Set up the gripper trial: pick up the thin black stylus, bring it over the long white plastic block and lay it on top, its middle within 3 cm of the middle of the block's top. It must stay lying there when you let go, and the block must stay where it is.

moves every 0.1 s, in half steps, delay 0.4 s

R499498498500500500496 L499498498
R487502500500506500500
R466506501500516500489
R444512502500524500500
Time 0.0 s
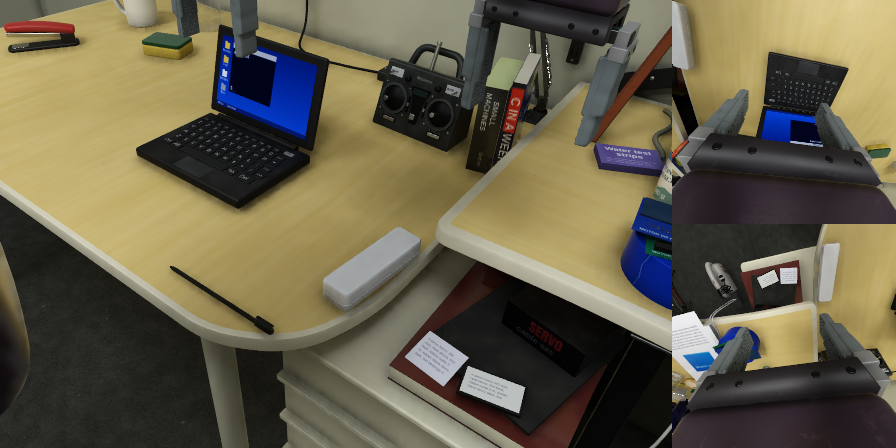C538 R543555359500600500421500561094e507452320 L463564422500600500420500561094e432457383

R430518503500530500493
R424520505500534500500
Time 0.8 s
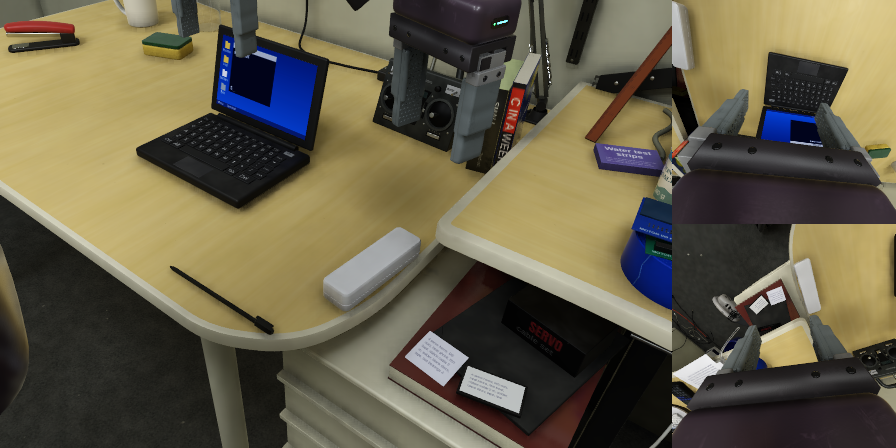C538 R517563361501600500453501588062e496450325 L463564422500600500420500561094e432458383

R426530506501536502493
R425534504501536502500
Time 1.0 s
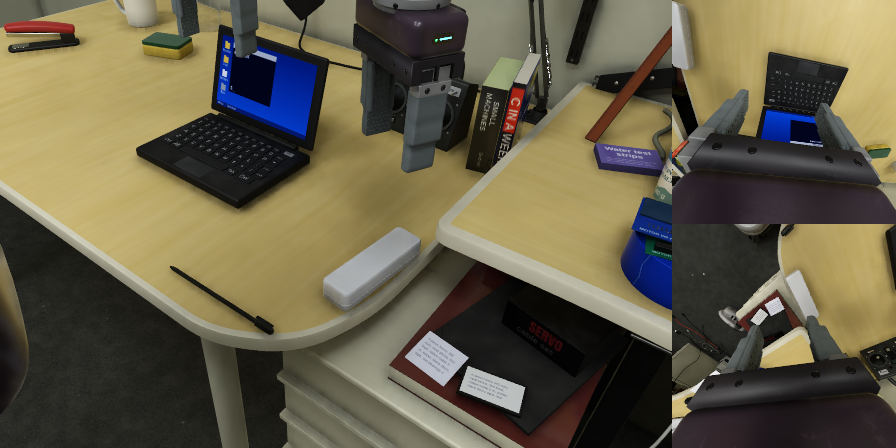C538 R509566362501600500466500594055e492450327 L463564422500600500420500561094e432458383

R428538505501536502493
R430540503501536502500
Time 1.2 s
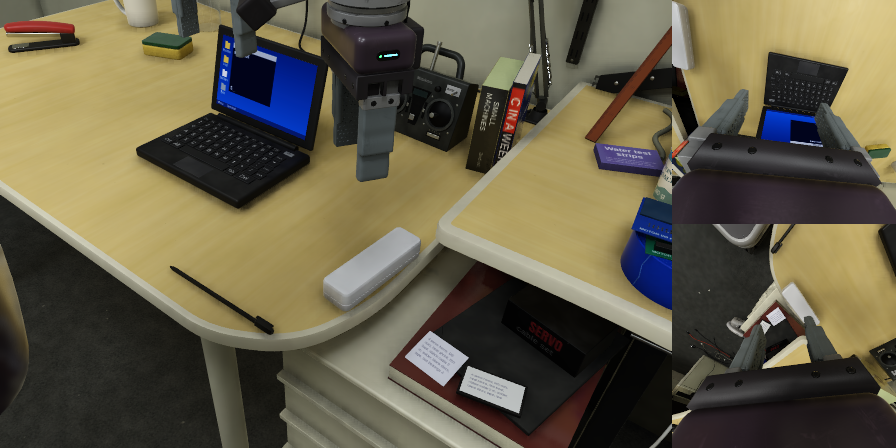C538 R501569363501600500479501598048e488452330 L463564422500600500420500561094e432458383

R432542504500536500500
R434546503500536500500
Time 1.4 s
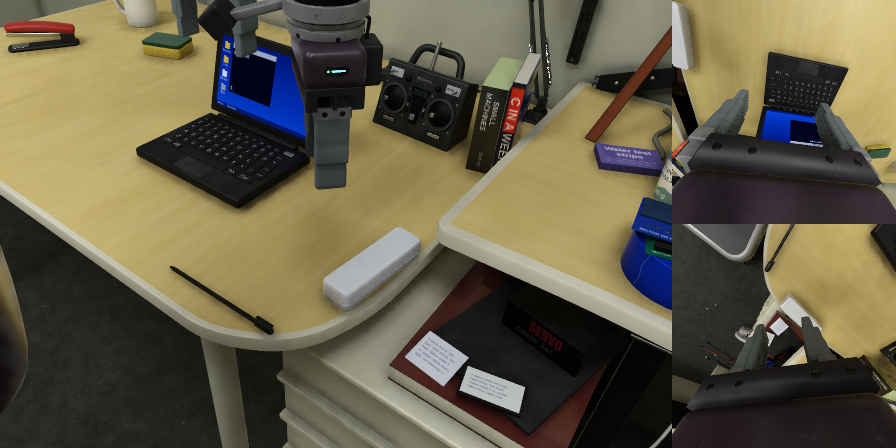C538 R495572363501600500489500599048e484454332 L463564422500600500420500561094e432458383

R437550503501536502500
R442556504503536500500
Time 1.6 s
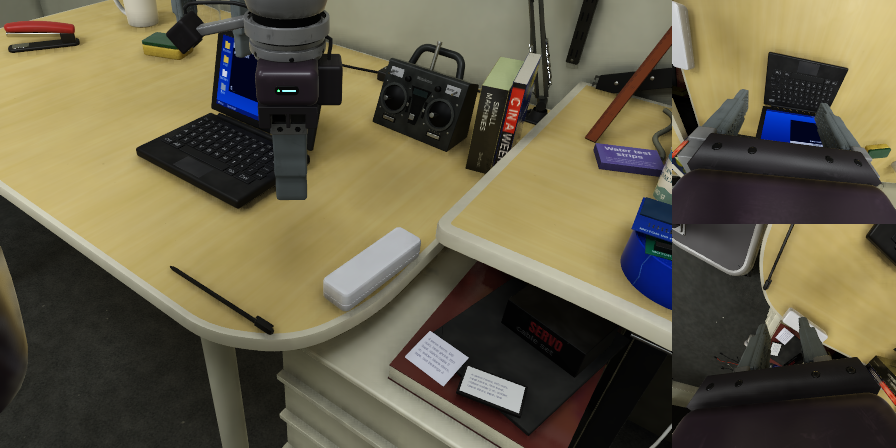C538 R487577364500600500503500600041e479457335 L463564422500600500420500561094e432458383

R450562503503536500500
R458566502501536502500
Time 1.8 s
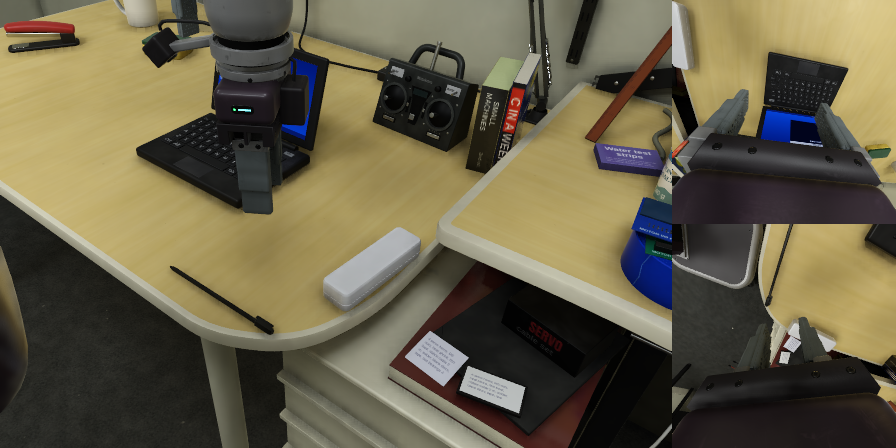C538 R478584364501600499520501598041e474461338 L463564422500600500420500561094e432458383

R468570501501536502500
R478564501503532500500
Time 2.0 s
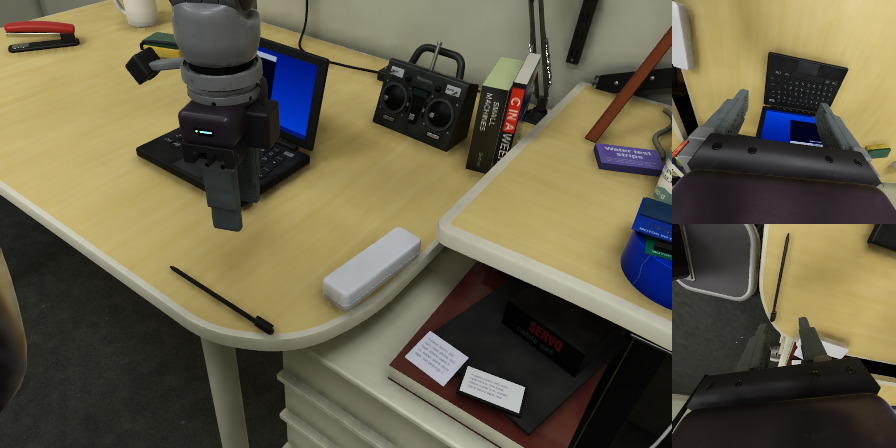C538 R472591365501600499534500594041e470466340 L463564422500600500420500561094e432458383

R489550498503524500500
R496530498501514502500
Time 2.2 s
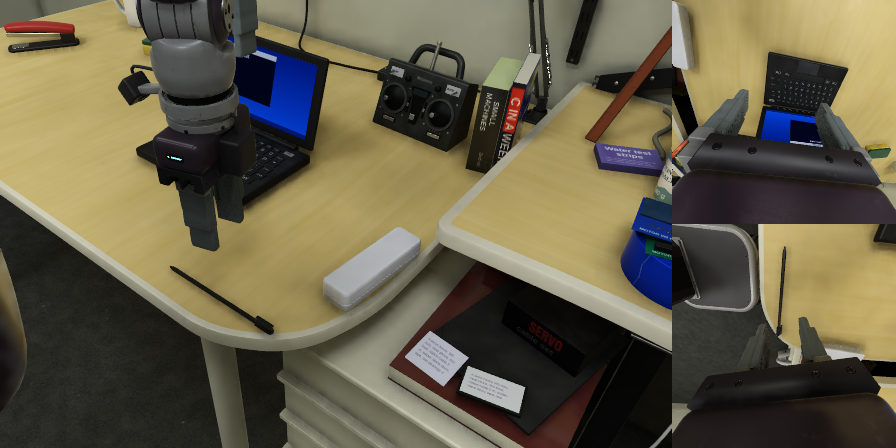C538 R468596365500600499544501590041e467473343 L463564422500600500420500561094e432458383

R499512498500506500500
hold
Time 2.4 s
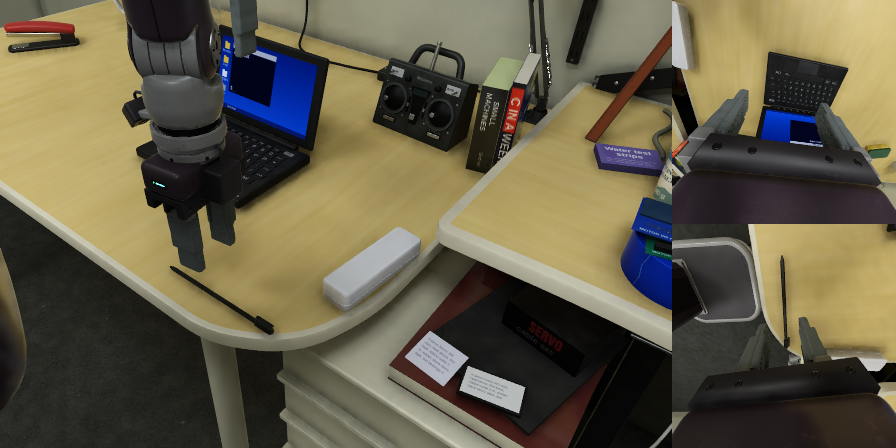C538 R466604365500600499555500584041e465480344 L463564422500600500420500561094e432458383

R502498499
hold
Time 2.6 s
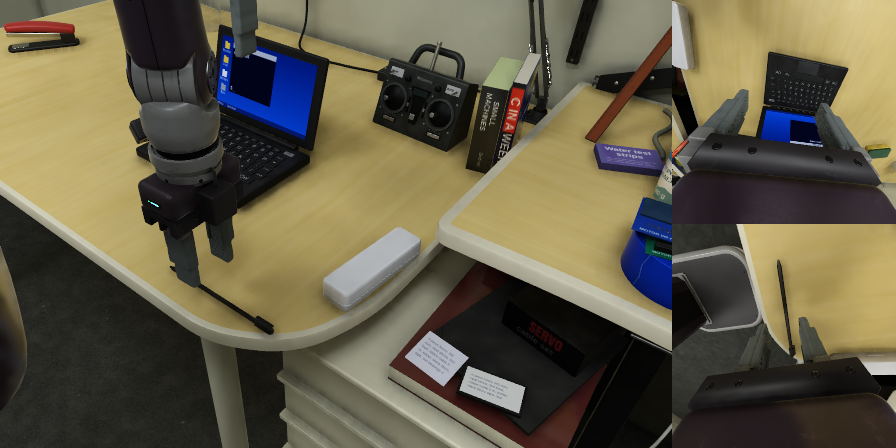C538 R465608365500600499560501580041e464484345 L463564422500600500420500561094e432458383

R501508502
R502522503503500500500
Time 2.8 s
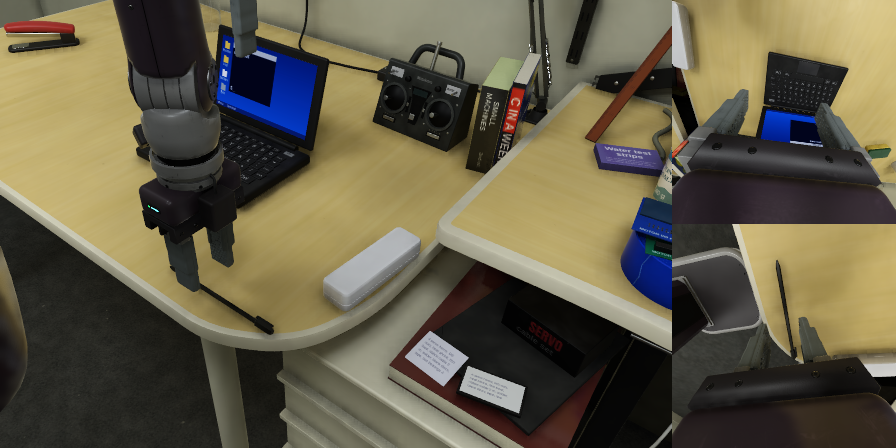C538 R465608365500600499560501580041e464484345 L463564422500600500420500561094e432458383

R502534503
R502540503
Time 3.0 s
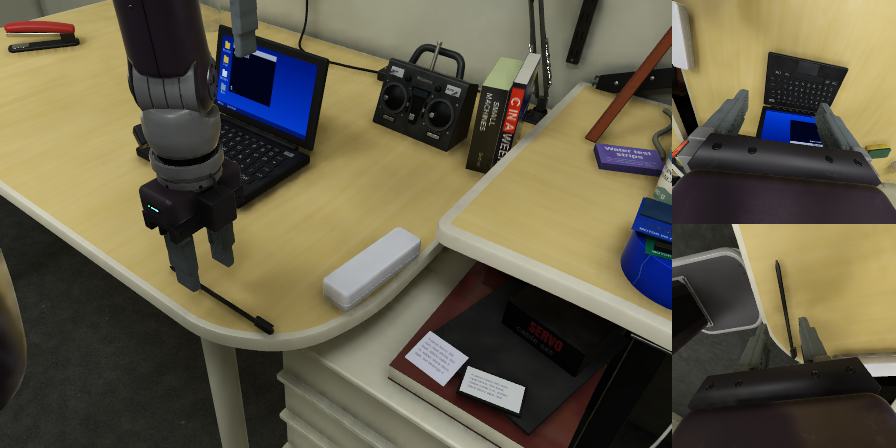C538 R465608365500600499560500580041e464484345 L463564422500600500420500561094e432458383

R500536500501502502500
R500522500
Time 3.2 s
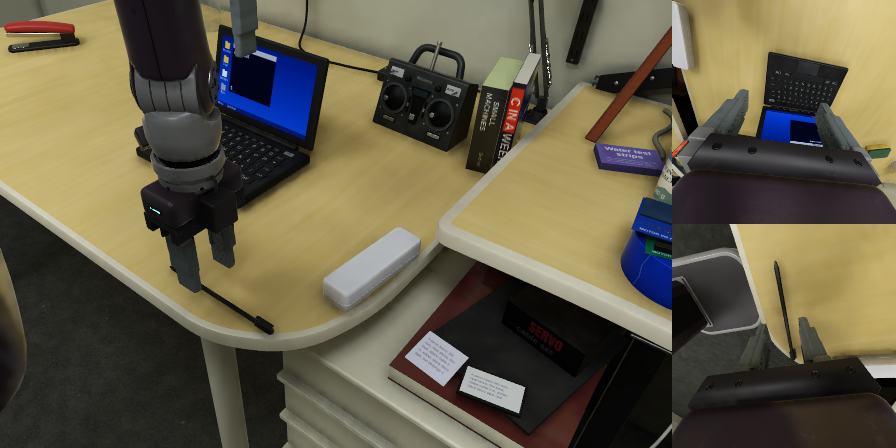C538 R465611366500600500560500580041e464487345 L463564422500600500420500561094e432458383

R500510500
R499502498502500499500
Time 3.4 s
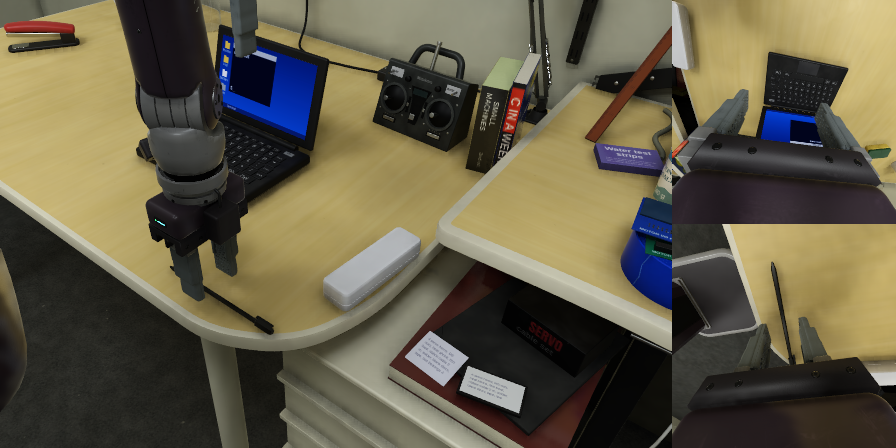C538 R466615366500600500560500580041e465491346 L463564422500600500420500561094e432458383

hold
hold
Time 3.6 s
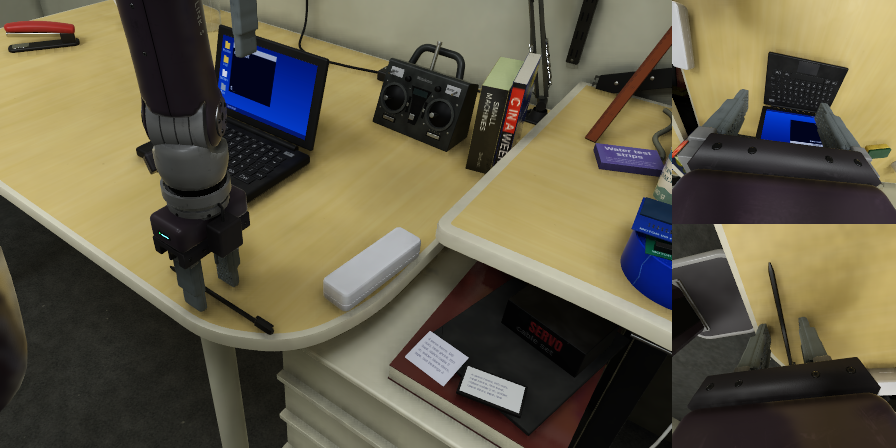C538 R466618367499600500561500579041e465494346 L463564422500600500420500561094e432458383

hold
R500498497
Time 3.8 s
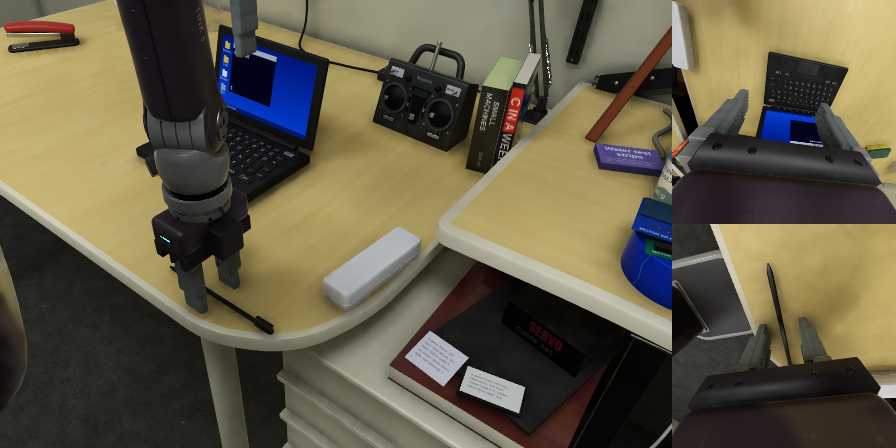C538 R466618367500600501561500579041e465494346 L463564422500600500420500561094e432458383

R500496497
R499496498500500500460
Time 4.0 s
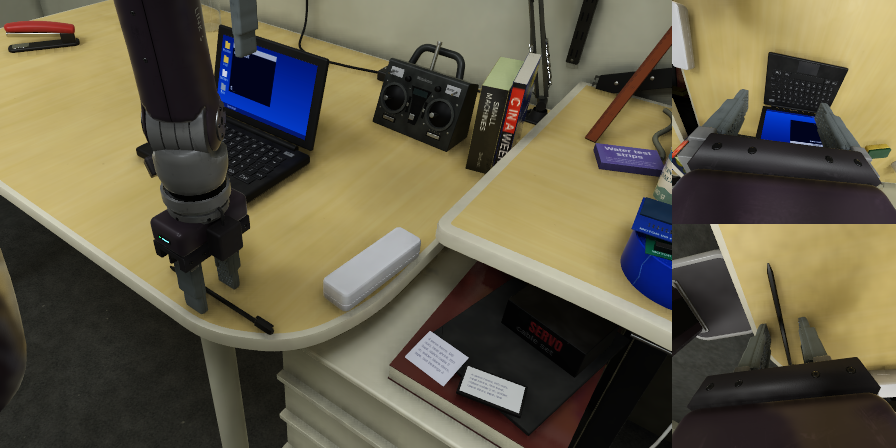C538 R466618367500600501561500579041e465494346 L463564422500600500420500561094e432458383

hold
hold
hold
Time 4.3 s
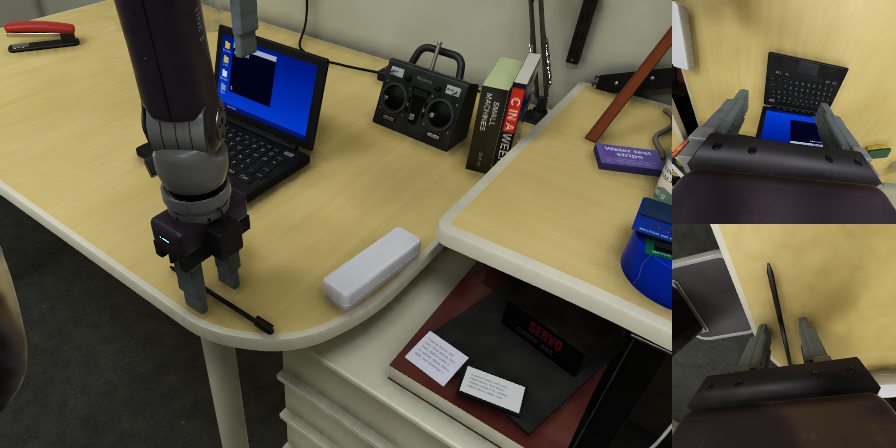C538 R466618366500600501561500579041e465494346 L463564422500600500420500561094e432458383

R502492499
R503480498
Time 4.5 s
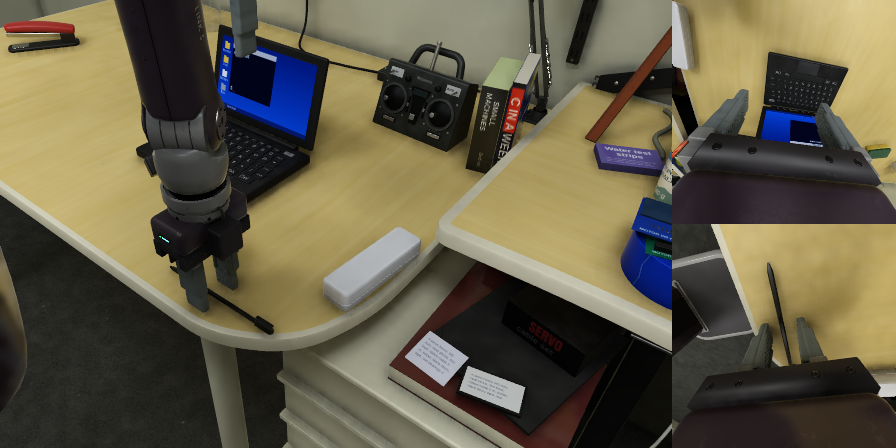C538 R466618366500600501561500579007e465494346 L463564422500600500420500561094e432458383

R507470500500492500500
R513462500500478500500
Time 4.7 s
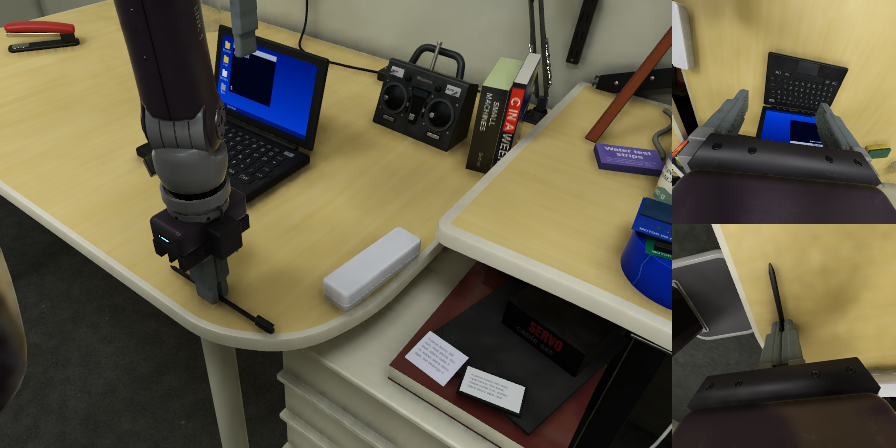C538 R466618367500600500561500579005e465494346 L463564422500600500420500561094e432458383

R521462501500470500500
R530464503500466500500
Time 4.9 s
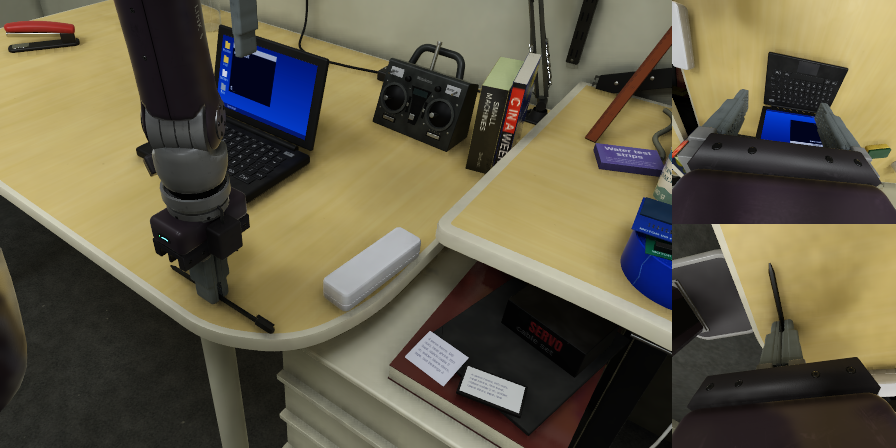C538 R466617367500600501561500579005e465492346 L463564422500600500420500561094e432458383

R535470503500464500500
R538474504499464498500
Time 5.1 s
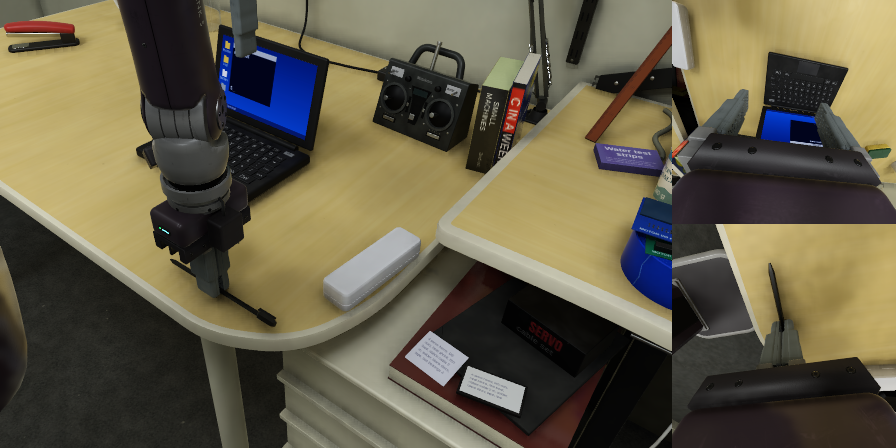C538 R467612367500600501554499584005e466488345 L463564422500600500420500561094e432458383

R538478504499464498500
R541480504500464500500
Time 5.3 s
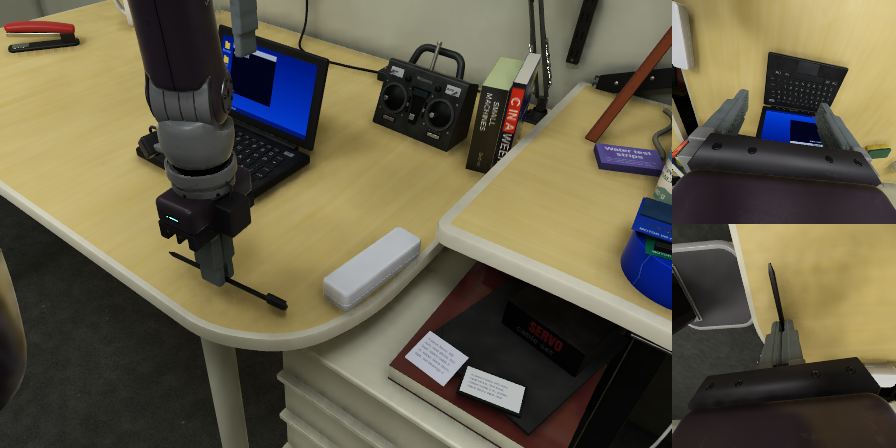C538 R469609367500600501546499589005e469485345 L463564422500600500420500561094e432458383

R544482504500464500500
R544486504499464498500
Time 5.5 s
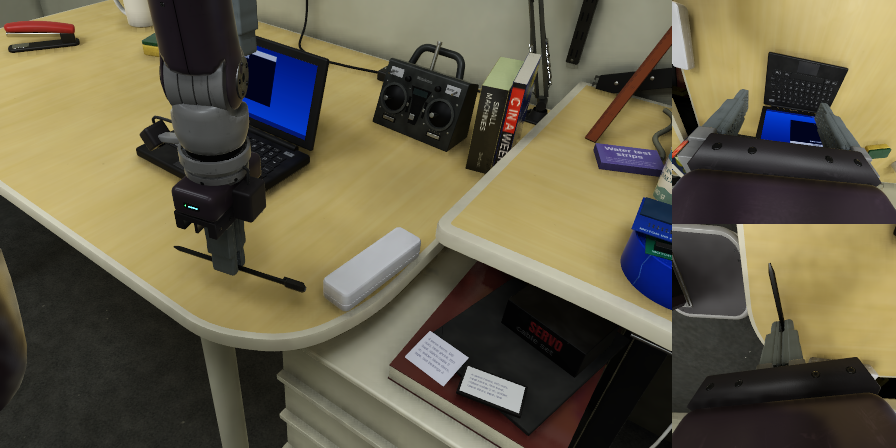C538 R475605368500600501530499595005e472483344 L463564422500600500420500561094e432458383

R545490506499464498500
R545490506500464500500
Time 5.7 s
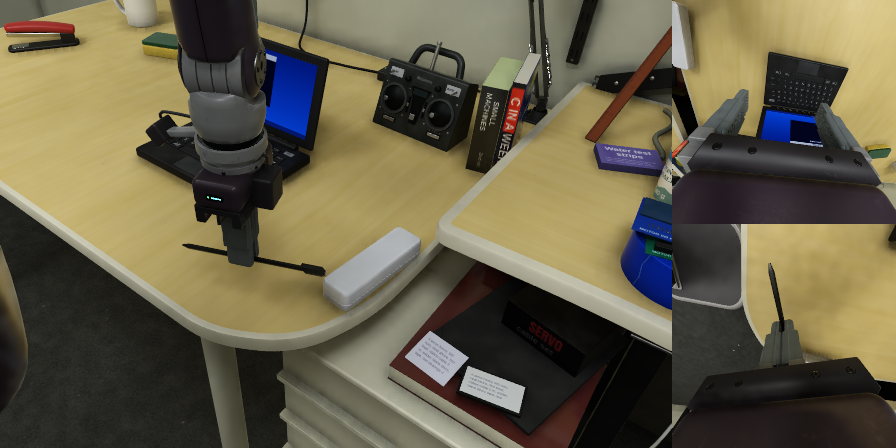C538 R479603369499600501516499599005e475481344 L463564422500600500420500561094e432458383

R544492504500464500500
R544494504500464500500
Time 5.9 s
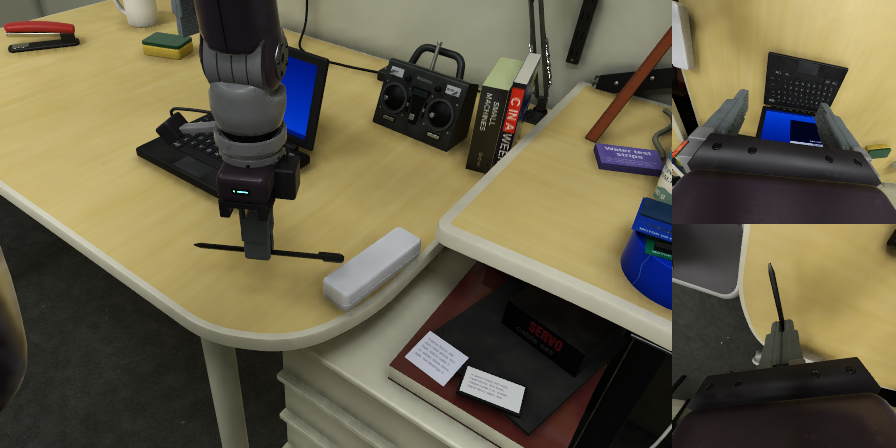C538 R484602369500600500502500600005e478480343 L463564422500600500420500561094e432458383

R545496506500466500500
R545500506502466499500
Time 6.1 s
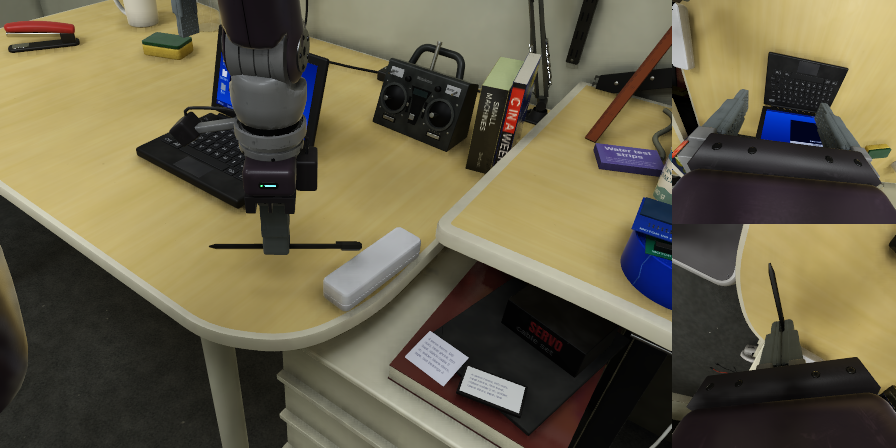C538 R489601370499600500488500599005e482480343 L463564422500600500420500561094e432458383

R544502504500464497500
R544504504499464498500
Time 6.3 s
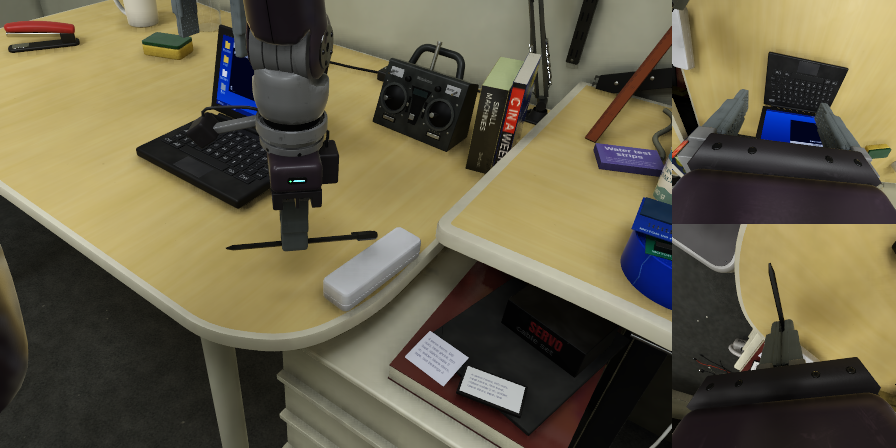C538 R494601371499600500474500597005e485481342 L463564422500600500420500561094e432458383

R544508504500464500500
R542512506502464499500
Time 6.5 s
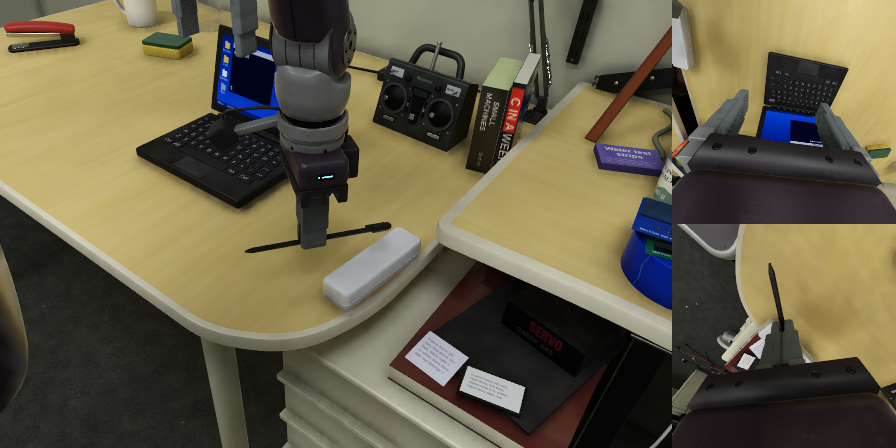C538 R499601372499600500462500592005e488482341 L463564422500600500420500561094e432458383

R534516505502468499500
R520518500502476499500
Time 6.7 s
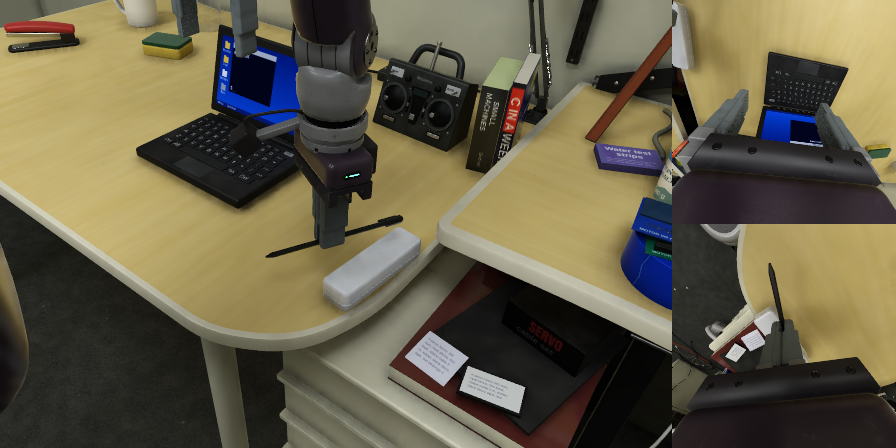C538 R503601372500600500452500588005e491483341 L463564422500600500420500561094e432458383

R509512498502486499500
R502504499500494500500
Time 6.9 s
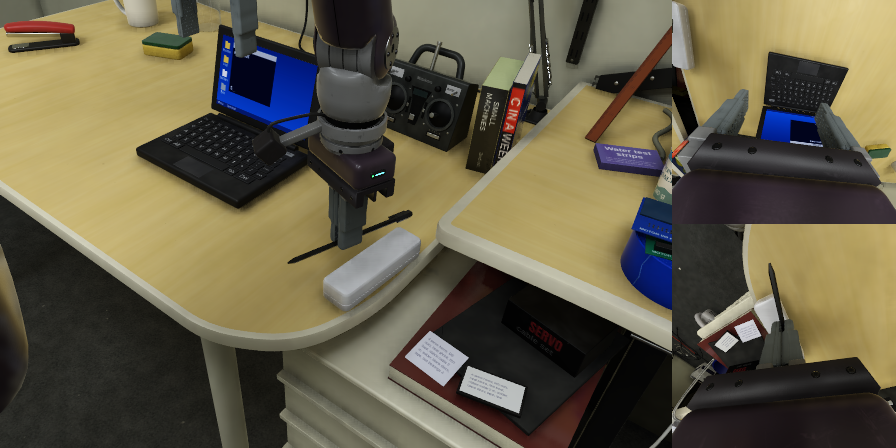C538 R508602373499600500440500580005e494486340 L463564422500600500420500561094e432457383

hold
hold
